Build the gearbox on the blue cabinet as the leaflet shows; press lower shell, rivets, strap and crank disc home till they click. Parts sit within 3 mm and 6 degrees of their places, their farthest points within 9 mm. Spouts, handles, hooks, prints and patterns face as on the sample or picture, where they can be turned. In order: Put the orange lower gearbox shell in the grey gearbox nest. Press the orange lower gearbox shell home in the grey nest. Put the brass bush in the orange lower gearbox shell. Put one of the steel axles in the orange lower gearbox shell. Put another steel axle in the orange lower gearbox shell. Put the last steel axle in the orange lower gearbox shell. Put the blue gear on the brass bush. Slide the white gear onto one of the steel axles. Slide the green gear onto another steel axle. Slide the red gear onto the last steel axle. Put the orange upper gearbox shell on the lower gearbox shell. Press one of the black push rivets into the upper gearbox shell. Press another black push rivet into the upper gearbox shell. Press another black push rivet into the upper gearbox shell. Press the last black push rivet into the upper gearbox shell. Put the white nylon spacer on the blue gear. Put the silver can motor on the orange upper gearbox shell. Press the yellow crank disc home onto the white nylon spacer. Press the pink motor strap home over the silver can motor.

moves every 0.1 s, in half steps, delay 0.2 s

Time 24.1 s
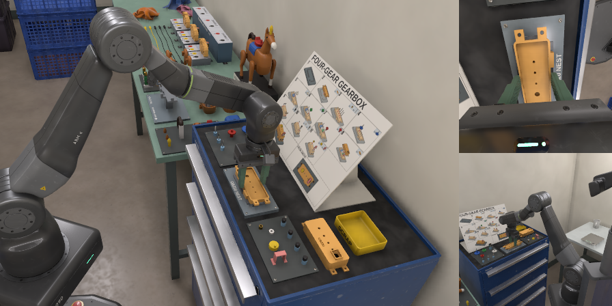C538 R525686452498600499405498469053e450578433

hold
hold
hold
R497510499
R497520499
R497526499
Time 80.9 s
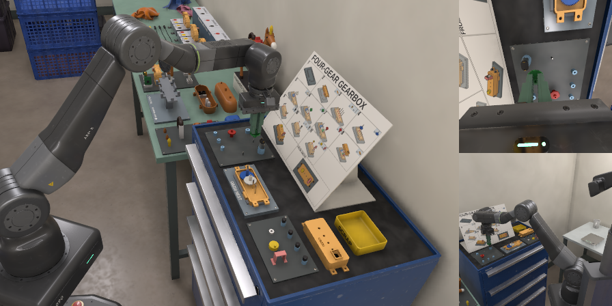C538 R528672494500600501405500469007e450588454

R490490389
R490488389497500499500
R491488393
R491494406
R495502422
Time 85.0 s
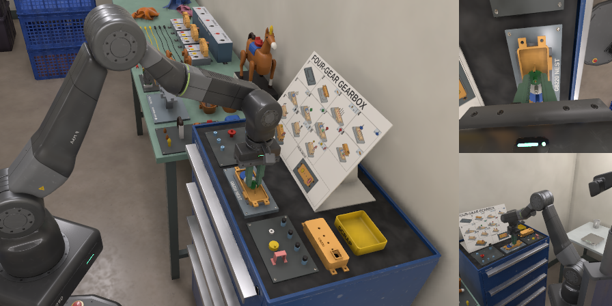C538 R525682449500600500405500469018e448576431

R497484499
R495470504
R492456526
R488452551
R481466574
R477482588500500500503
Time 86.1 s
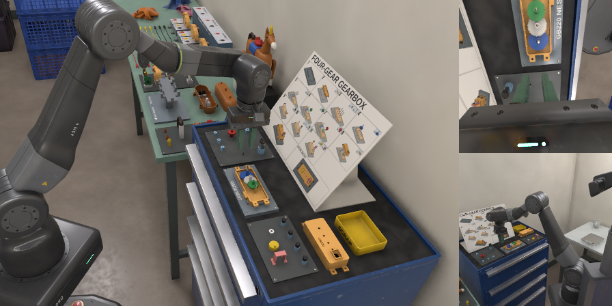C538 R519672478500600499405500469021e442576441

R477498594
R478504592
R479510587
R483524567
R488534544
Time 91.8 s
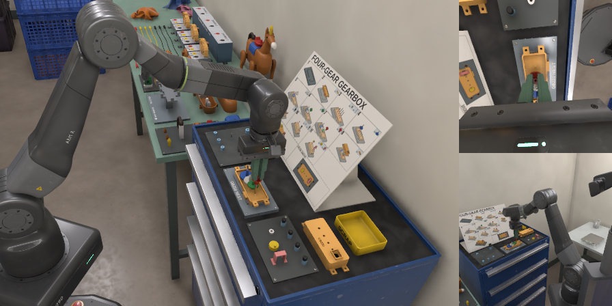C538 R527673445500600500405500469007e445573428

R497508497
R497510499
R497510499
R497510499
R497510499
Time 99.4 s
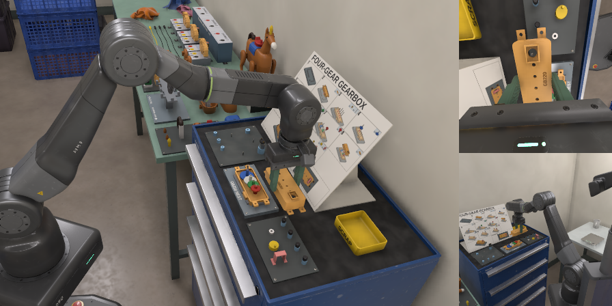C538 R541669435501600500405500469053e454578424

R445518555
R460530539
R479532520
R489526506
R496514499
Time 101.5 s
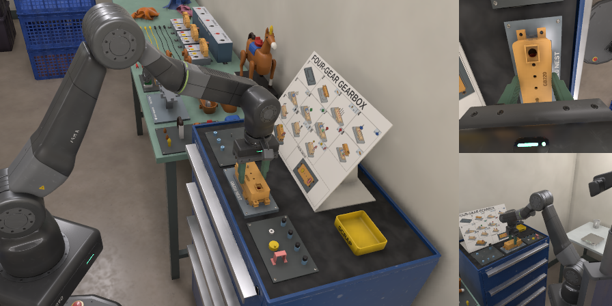C538 R525682452500600500405500469053e447576432

hold
R497500499500500500511
hold
hold
hold
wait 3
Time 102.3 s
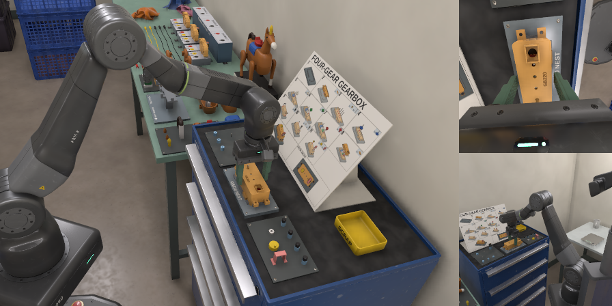C538 R525682452500600499405500469064e447576432

hold
R499484496
R500468494
R513460475
R526464453502500499460
R540478432502500499460
R550492418500500500460
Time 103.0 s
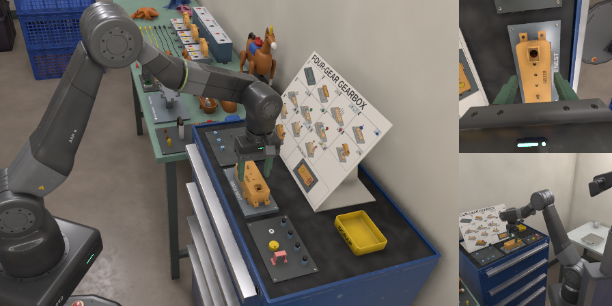C538 R526677450500600499405500469064e446575431

R553500413500500500461
R550504416
R540518430
R527528449
R514530472
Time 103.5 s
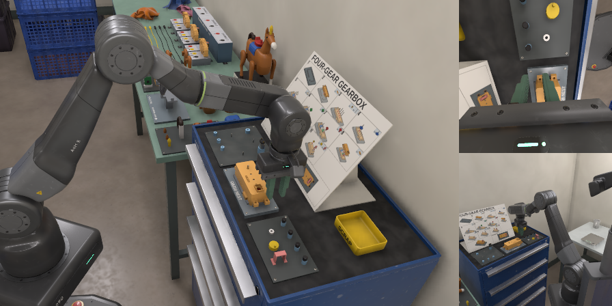C538 R539675429500600501405500469024e455578422

R504526488
R499516496
R497506499
hold
hold
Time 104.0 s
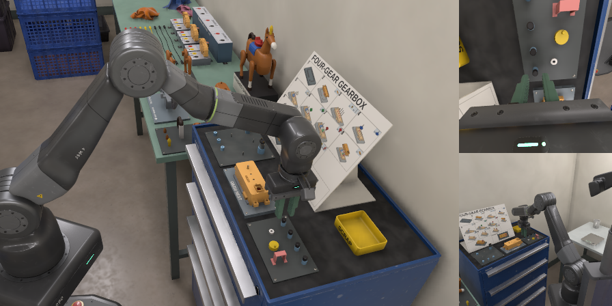C538 R544682421500600500405500469023e460582419

hold
R497508499
R499516496
R499516496
R497512499
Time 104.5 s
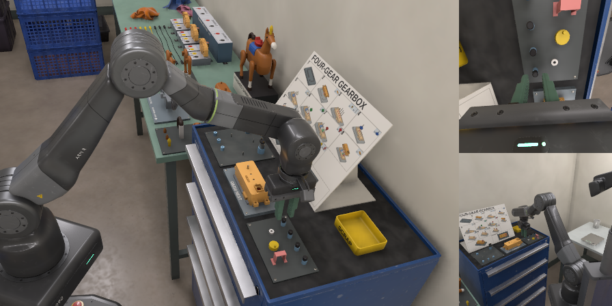C538 R544684421500600500405500469023e460583419

hold
R497500499
R497498499500500500477
hold
hold
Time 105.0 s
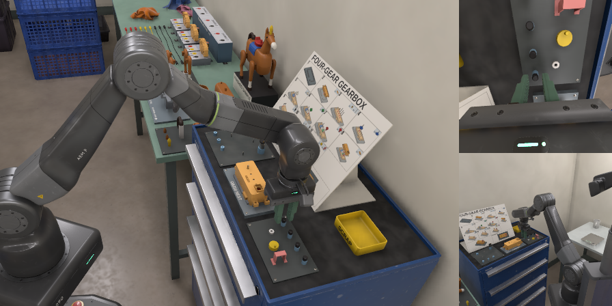C538 R544686421500600500405500469023e462584420

hold
hold
hold
R497488499
R497474499
R497452499
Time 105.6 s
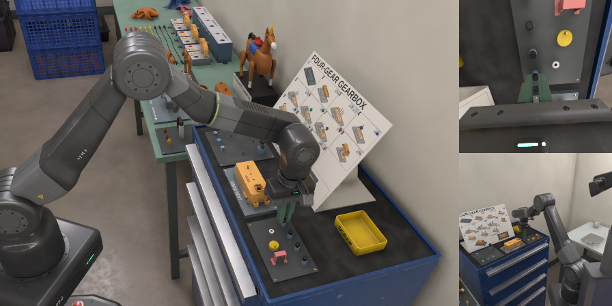C538 R544686421500600500405500469009e462584420

R494436506
R478436529
R462448555
R450468576
R445486586
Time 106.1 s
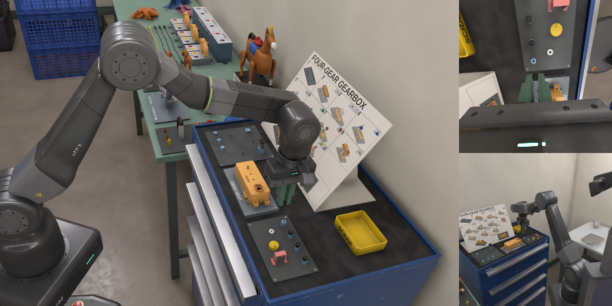C538 R541673426500600500405500469008e456579420

R444494591
R442494591
R442496589
R443496587
R446498584
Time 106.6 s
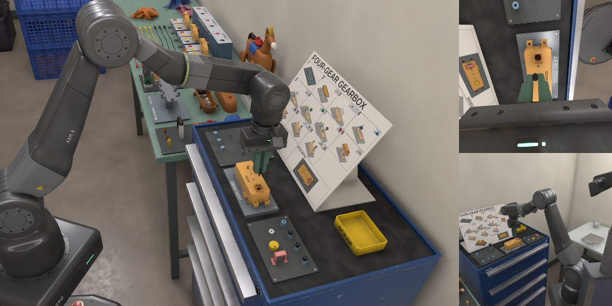C538 R526669450500600500405500469008e445573429

R453506573
R467526547
R482544523
R494544506
R498532501
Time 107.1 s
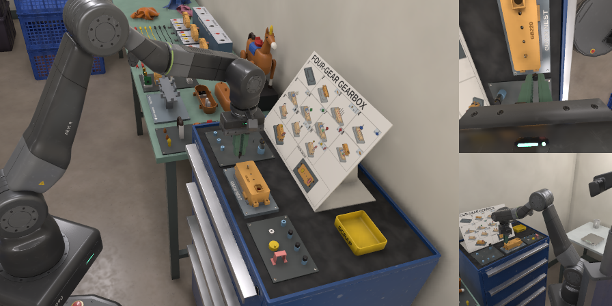C538 R515673469500600500405500469008e438572437

R497518499
R497508499
hold
hold
hold
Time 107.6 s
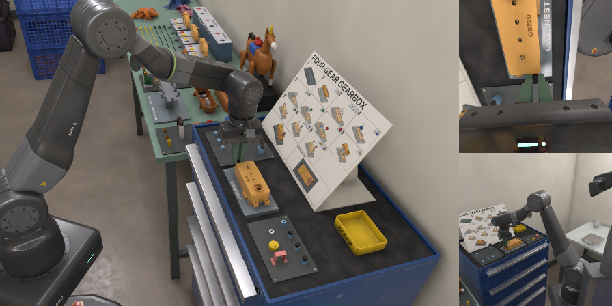C538 R515680470500600500405500469008e441574439

R499500498
R499504498
R499508498
R497508499
R497504499
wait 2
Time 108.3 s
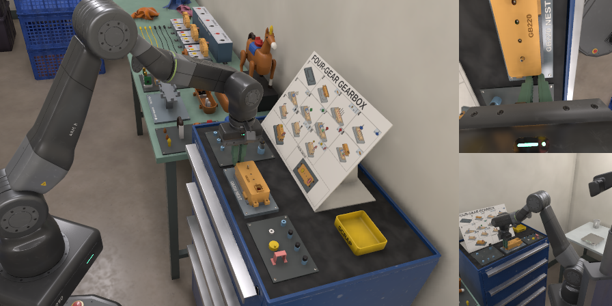C538 R515682470500600500405500469008e441575439

R497508499
R497516499
R497518499
R497518499
R497522499
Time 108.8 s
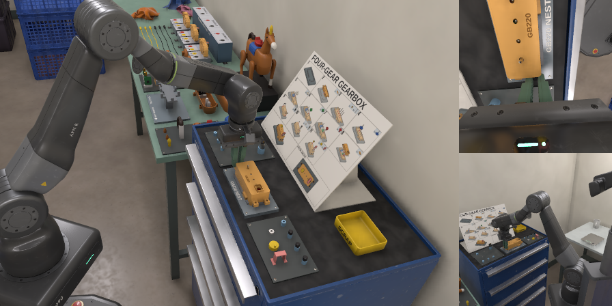C538 R515684470500600500405500469008e442575440

R497528499
hold
hold
R497514499
R497500499499500503511
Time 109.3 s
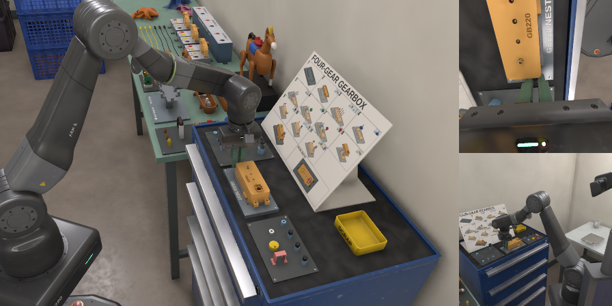C538 R515684469501600500405501469009e442575440

R497498499
hold
R497496499502500499500
hold
hold
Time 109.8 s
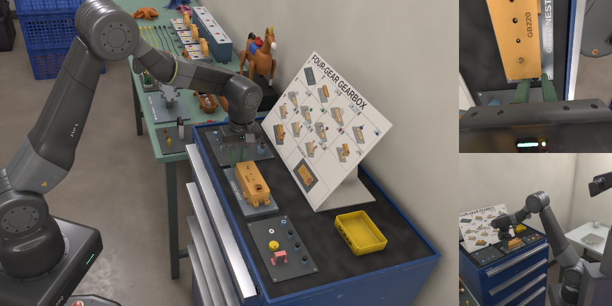C538 R515684470500600499405500469019e442575440

hold
R497486499
R499470498
R501450496
R504440488
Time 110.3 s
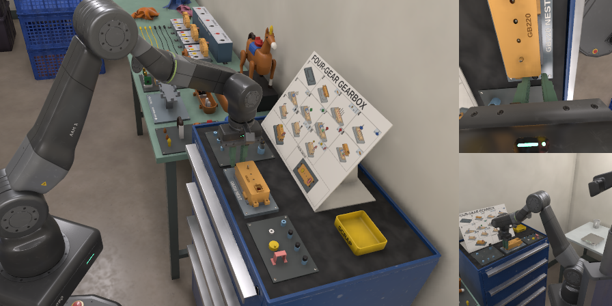C538 R515682470500600500405500469019e441575439

R516450465
R530470439
R541488423
R545500415500500500503
R546504413
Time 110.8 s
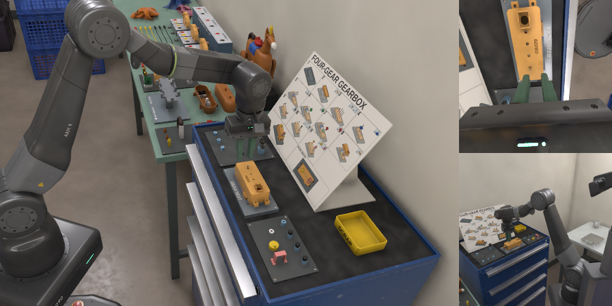C538 R520670460500600500405500469019e440572434

R546504411
R546504411
R546502413
R545502413
R545504413
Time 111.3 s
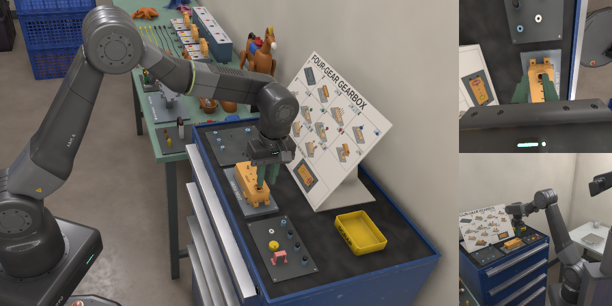C538 R533671436500600500405500469022e448574425

R543510416
R541518421
R530528439
R518538460
R508534480
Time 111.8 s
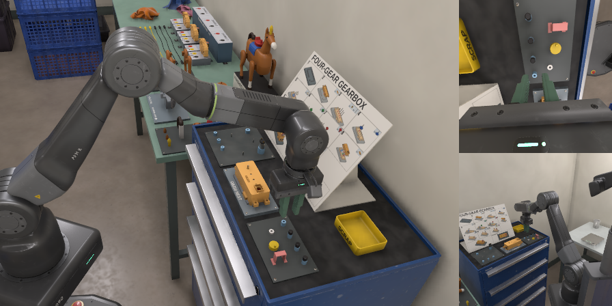C538 R545675414500600500405500469022e458580416

R501526491
R497514499
R497504499
R497500499
hold
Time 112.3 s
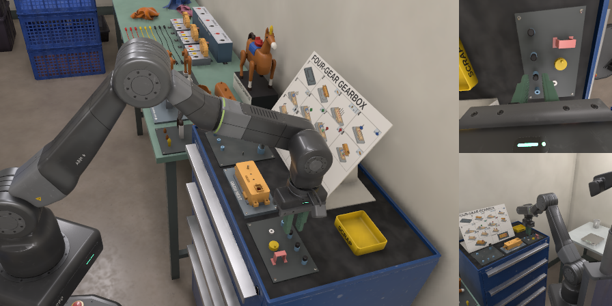C538 R547682410500600500405500469022e463584414

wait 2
R497506499
R499516498
R499518498
R497512499
R496506499
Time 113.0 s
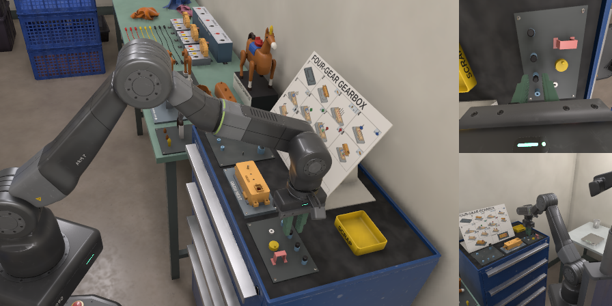C538 R548684410500600500405500469022e464585414

hold
hold
R497498499500500500477
hold
hold
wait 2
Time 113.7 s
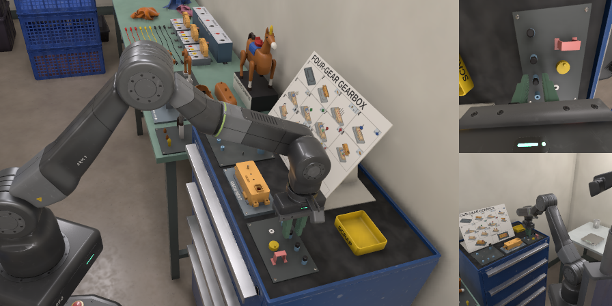C538 R547686410500600500405500469022e465586414

hold
hold
hold
R497488499
R497476499
R497458499
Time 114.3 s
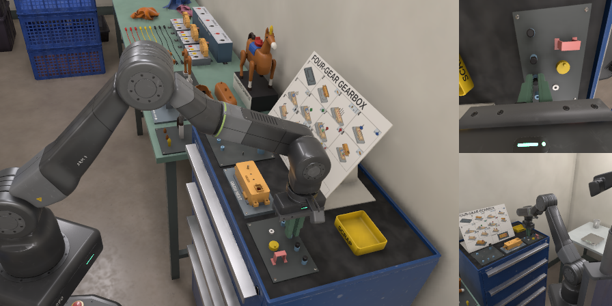C538 R547686410500600500405500469009e465586414

R495448504
R484456527
R470474550
R460490570
R453500581
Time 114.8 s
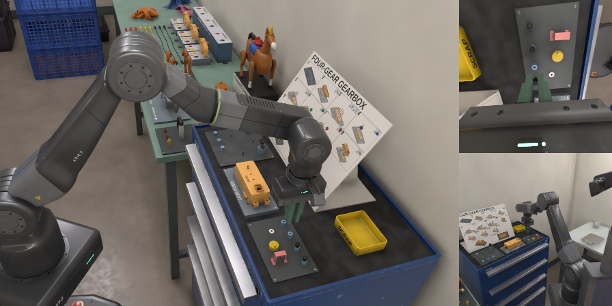C538 R545676414500600500405500469008e460582415

R456506576
R464508561
R477512539
R487516519
R494514506
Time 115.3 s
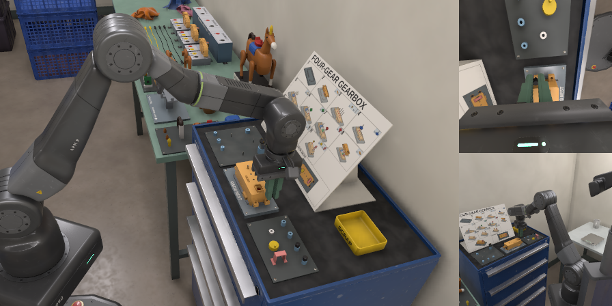C538 R535677433500600500405500469008e453577423

R496506501
hold
hold
R497500499
R497504499
R497508499
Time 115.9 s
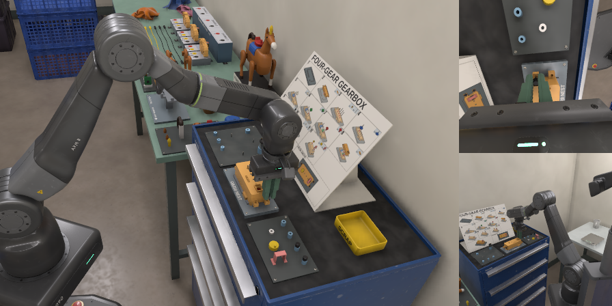C538 R534680435500600500405500469008e453578425

R497508499
R497504499
hold
hold
R497506499
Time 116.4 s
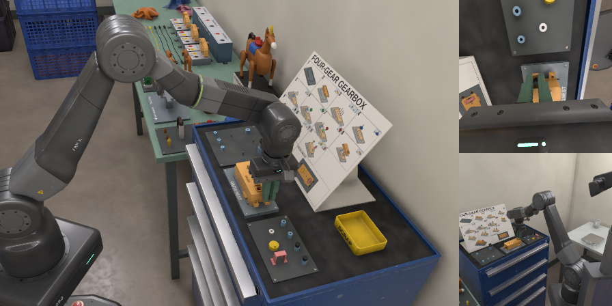C538 R534682435500600500405500469008e454578425

R497516499
R497518499
R497518499
R497524499
R497530497
hold
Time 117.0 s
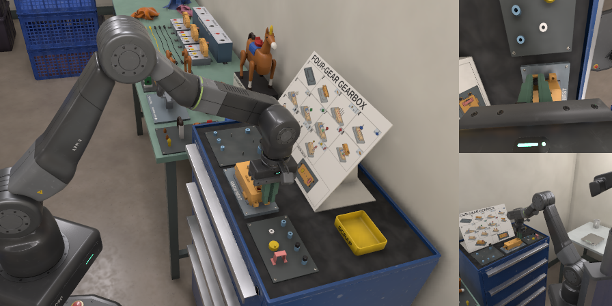C538 R534683435501600500405501469008e454579425

R497528499
hold
hold
R497514499
R497500499499500503511
R497498499
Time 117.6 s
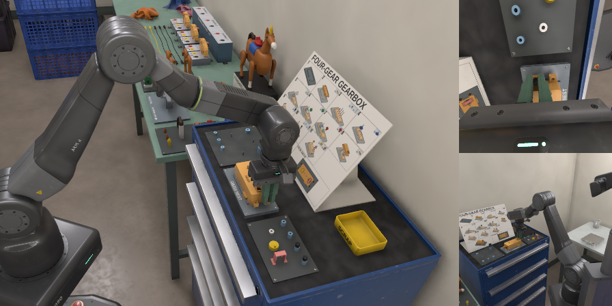C538 R534684435501600501405501469008e455579425

hold
hold
hold
hold
hold
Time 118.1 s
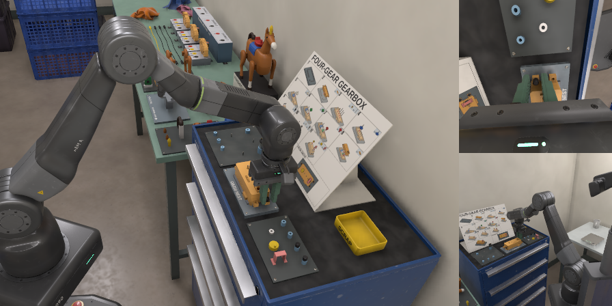C538 R534684435500600500405500469019e454579425

hold
R499486496
R502474489
R512474466
R525480443500500500503
R534488425
R537496416
